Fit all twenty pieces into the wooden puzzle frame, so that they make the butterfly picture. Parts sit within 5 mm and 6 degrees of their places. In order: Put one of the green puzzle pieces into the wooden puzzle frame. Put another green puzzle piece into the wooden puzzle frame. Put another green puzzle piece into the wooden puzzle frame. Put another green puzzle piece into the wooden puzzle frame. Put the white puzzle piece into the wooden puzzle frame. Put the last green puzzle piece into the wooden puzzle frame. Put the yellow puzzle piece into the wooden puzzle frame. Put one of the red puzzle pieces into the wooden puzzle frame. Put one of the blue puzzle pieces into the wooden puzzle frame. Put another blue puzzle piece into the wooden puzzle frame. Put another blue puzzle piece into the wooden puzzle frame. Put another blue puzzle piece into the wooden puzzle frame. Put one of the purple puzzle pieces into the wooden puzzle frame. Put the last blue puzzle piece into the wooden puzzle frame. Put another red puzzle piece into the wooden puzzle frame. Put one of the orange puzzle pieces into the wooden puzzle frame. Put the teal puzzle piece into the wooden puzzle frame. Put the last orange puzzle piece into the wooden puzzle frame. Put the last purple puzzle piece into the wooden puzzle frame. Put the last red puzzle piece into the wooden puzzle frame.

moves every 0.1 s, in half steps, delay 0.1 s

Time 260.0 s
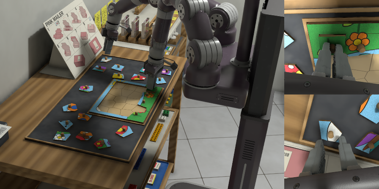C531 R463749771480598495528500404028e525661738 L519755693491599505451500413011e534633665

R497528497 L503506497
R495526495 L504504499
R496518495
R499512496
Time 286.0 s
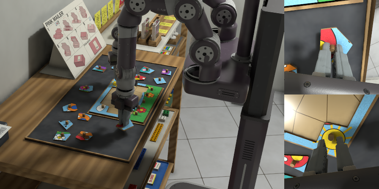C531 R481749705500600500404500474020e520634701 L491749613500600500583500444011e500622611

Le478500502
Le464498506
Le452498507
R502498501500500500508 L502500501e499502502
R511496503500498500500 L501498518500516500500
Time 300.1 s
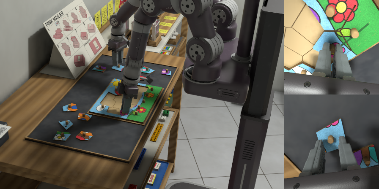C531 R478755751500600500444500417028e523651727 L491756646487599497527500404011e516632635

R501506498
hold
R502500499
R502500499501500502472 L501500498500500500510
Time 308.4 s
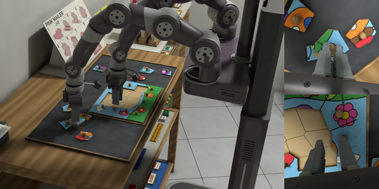C531 R484749659499600500476500403028e525634673 L448748623499600500508500400011e487631618

R561488593500460500500 L577496599499552498500
R562490595501460498500 L578496601501550498500
R562490595501460498500 L580496600502550499500
R562490595500460500500 L580498600502550499500
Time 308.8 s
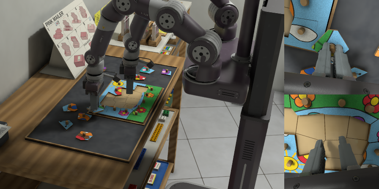C531 R497747679500600500505500400028e529626685 L465748644500600499470499405011e495627633

R561492593500460500500 L578500601501550498500
R564494594502458499500 L578502603501552498500
R561494593502460499500 L576502601502552499500
R561496593502460499500 L577502599502550499500
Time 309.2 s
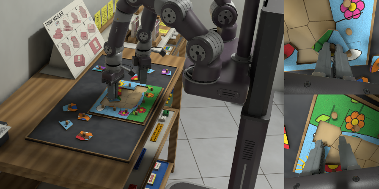C531 R511746699499600499535499406028e534621699 L482748665500600499436499423011e505626649

R561496591502460499500 L577502599500550500500
R561498593502460499500 L577504599500550500500
R561498593502460499500 L574504594501548498500
R559498592502460499500 L564504582501542498500
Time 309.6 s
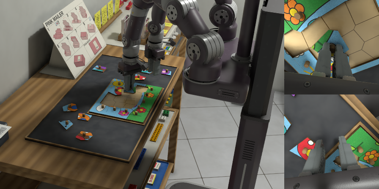C531 R524745719499600499561500421028e541620715 L499749685499600499412499452011e518629662

R555500586502462499500 L551504565502534499500
R548500576502468499500 L532512541502522499500
R539498560502474499500 L513524517
R525498537502482499500 L503526503
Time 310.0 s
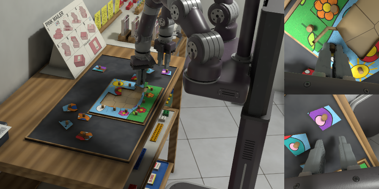C531 R536745736499600499580500439028e549620727 L508751697500600499404499472011e524633668

R511498516
hold
L501498496
hold
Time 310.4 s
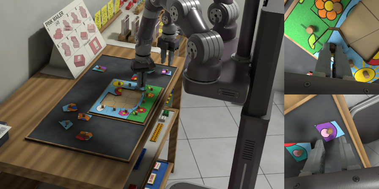C531 R538745740500600500583500444028e550620728 L508754697500600500404500472011e523635668

hold
hold
R499498498 L499498496
hold
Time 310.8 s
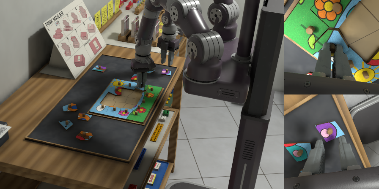C531 R538745740500600500583500444028e550620728 L508754697500600500404500472011e523635668

hold
hold
R502512501 L501500498
R504524505 L499502496
R504528505 L499506496
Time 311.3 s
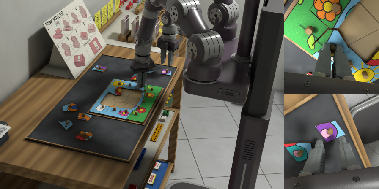C531 R538747740500600500583500444028e550623730 L508755697500600500404500472011e523635668

R503526503 L501508498
R502528499 L503506497
R501528498 L504502499
R501520498 L504500499
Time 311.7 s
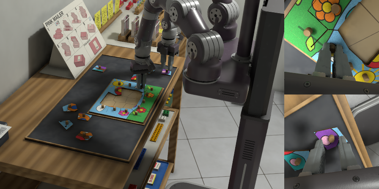C531 R538754741500600499583500444028e548629732 L508756696500600500404500472011e523636668

R501512498 L504500499
R501506498e503510497
R501502498
L501500498
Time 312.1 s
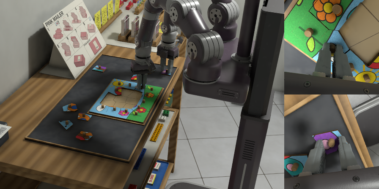C531 R538757741500600500583500444028e548631732 L508756697500600500404500472011e523637668

hold
hold
R501500498500500500472
hold
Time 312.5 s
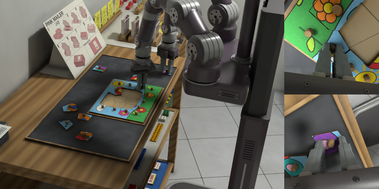C531 R538757741500600500583500444028e548631732 L509756697500600500404500472011e523637668

hold
hold
R499496498
R499484498
R502472499
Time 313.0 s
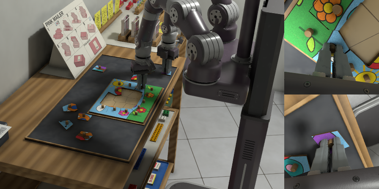C531 R538757741500600500583500444010e548630732 L509756697500600500404500472011e523637668

R502462499
R501460498
R501472498
L502500499500502500500
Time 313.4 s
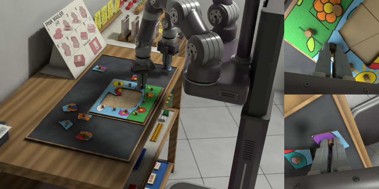C531 R538749741500600500583500444010e551623730 L509756697500600500404500471011e523637668

hold
hold
L501500498500500500510
hold
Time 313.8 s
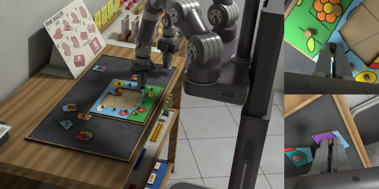C531 R538749741500600500583500444010e551623730 L509756697500600500404500472011e523637668

hold
hold
R498498492500502500500 L501494498
R488496470500514500500 L501478498
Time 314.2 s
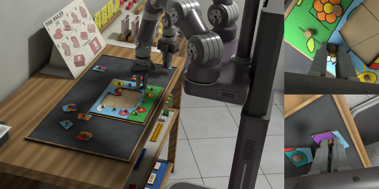C531 R538749741500600500583500444010e550623729 L509757696500600499404500472021e523637668

R475494447502528499500 L496462495500498500508
R463492425502540499500 L477466475501488502500
R454492409500548500500 L454482448500474500500
R452494403498552501500 L435488429500462500500
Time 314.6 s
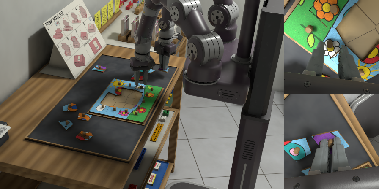C531 R531748729500600501567500426010e543622718 L505751693499600500406499466029e520631664

R452496403498552501500e468500428 L421486418500456500500
R452496403500552500500e473502425 L415488411500452500500
R450496404500554500500 L417488409500450500500
R450496402499554502500 L417488409501452502500
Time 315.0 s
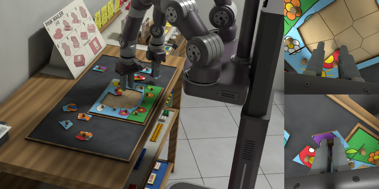C531 R520747709500600501534501406010e536622702 L487748676501600500423501437029e507628652

R451500399499554502500 L415490410499452502500
R452502403498552501500 L415490411498452501500
R450502404498552501500 L413492410498450501500
R450502404498552501500 L415494411499452502500
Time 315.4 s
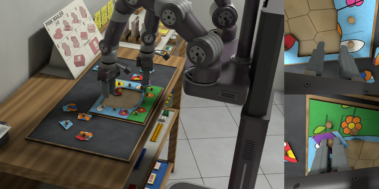C531 R509747688500600501494501400010e532625687 L468746658501600501451501413029e497629637

R450504404498552501500 L417494409499452502500
R453506407498550501500 L417494409498450501500
R457506414498548501500 L417496411498450501500
R466504431499540502500 L421498416499454502500
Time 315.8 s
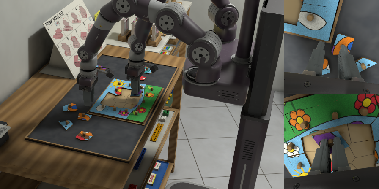C531 R498749668501600501457501410010e528630675 L449746639501600500485500401029e488633624

R475504447499530502500 L424498421499456502500
R486516473 L439498438498464501500
R496528493498504501500 L456498454499474502500
R501522502 L475498476499486502500
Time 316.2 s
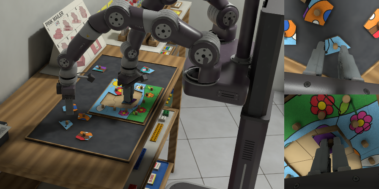C531 R492752659500600501442501418010e526635670 L434746624501600500515500401029e483640615

hold
hold
hold
hold
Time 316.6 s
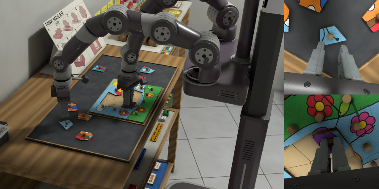C531 R492754659500600500442500419010e526636670 L432746622500600500519500402029e483641614

hold
R503498503 L503498503
hold
hold
hold
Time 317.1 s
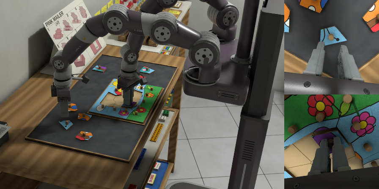C531 R492754659500600500442500419010e526636671 L432746622500600500519500402029e483641614

R502500501 L505510503
R504502501 L505524505
R504506501 L505528505
R502508499 L503528503
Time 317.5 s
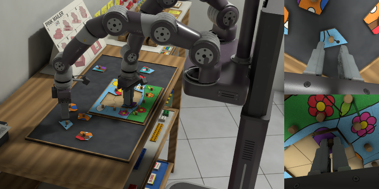C531 R493754659500600500442500419010e526636670 L432750623500600500519500402029e482644615

R502506499 L502528501
R504502499 L502528501
R506500498 L502522501
R506500498 L502514501
